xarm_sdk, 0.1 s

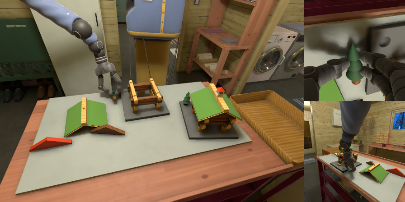R 580 -223 54, 29 30 -91, -16 95 26, 19, tips 0 -20 176, 15 19 177, -15 22 178. Base. Camera 1296 -7 617, -76 1 -65, -2 100 5
arm.set_servo_cartesian([579.9, -222.8, 54.1, 163.9, 19.0, -176.0])
arm.set_gripper_position(104)
arm.move_thumb(0.0, -20.2, 175.8)
arm.move_index(15.2, 19.5, 177.2)
arm.move_middle(-15.2, 22.2, 177.9)
base.move(0.0, 0.0, 0.0)

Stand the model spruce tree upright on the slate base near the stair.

arm.set_servo_cartesian([581.7, -229.5, 51.7, 167.1, 21.2, -175.4])
arm.set_gripper_position(20)
arm.move_thumb(0.0, -15.5, 174.0)
arm.move_index(15.2, 15.7, 175.6)
arm.move_middle(-15.2, 16.4, 175.7)
